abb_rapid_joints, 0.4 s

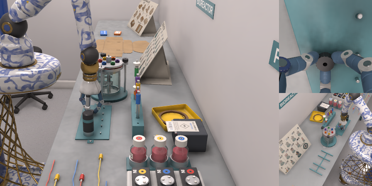R joints 5 43 -11 125 29 15 -12, 404 -95 25, -1 0 -100, 86 -51 -1, 21, tips 0 -20 146, 16 9 146, -15 9 146. Torso joints 579. Base. Camera 705 -1297 668, -7 91 -41, 100 9 3
MoveAbsJ [4.9,43.0,-11.5,125.0,29.5,15.2,-11.6], vmax, fine, tool0;
g_MoveTo 21.2;
Set_thumb [0.0,-19.6,146.2];
Set_index [16.1,9.5,146.1];
Set_middle [-15.3,8.6,145.8];
Set_torso [579.3];
Set_base [0.0,0.0,0.0];

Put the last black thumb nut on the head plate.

MoveAbsJ [4.8,34.5,-10.2,127.0,15.4,20.1,-28.6], vmax, fine, tool0;
g_MoveTo 6.4;
Set_thumb [0.0,-9.6,141.7];
Set_index [4.1,2.0,139.6];
Set_middle [-4.3,2.6,140.3];
Set_base [0.2,0.0,0.0];
